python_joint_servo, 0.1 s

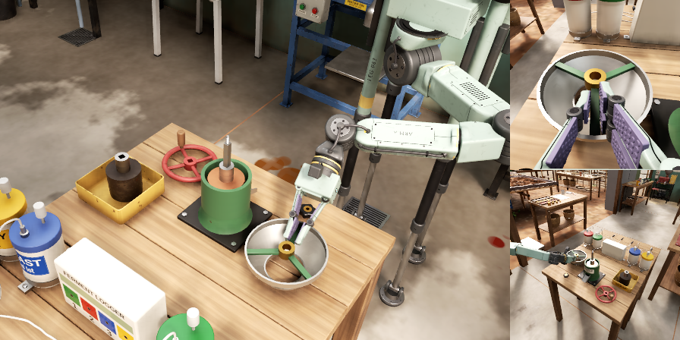R joints -63 93 95 130 148 73 -86, 800 21 81, 83 12 -55, 14 -99 -1, 12. Torso joints 619. Base. Camera 1479 342 902, -63 -41 -66, -58 81 6
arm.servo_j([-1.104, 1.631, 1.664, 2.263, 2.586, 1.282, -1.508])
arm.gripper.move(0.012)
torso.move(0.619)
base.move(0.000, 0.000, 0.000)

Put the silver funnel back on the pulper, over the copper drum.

arm.servo_j([-1.122, 1.690, 1.589, 2.282, 2.529, 1.283, -1.495])
arm.gripper.move(0.000)
